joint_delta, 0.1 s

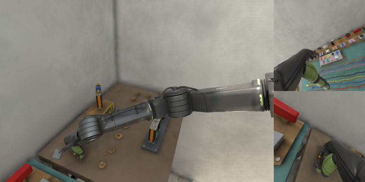R joints 63 21 -70 52 30 -64 68, 678 -227 -2, 0 0 -100, 88 -48 0, 3, tips 18 33 106, 18 58 107, 7 44 72, -10 40 65, -21 39 59. L joints 86 54 -43 98 68 -104 31, 512 321 382, 0 0 -100, -100 0 0, 96, tips 15 12 123, 21 -106 124, 4 -106 125, -13 -107 122, -28 -104 102. Torso joints 437. Base. Camera 401 137 547, 11 -85 -52, -99 -14 3

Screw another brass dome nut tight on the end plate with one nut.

R502503501507501494500497t501508497i502493496m500500497r500500497l501500498 B500500500
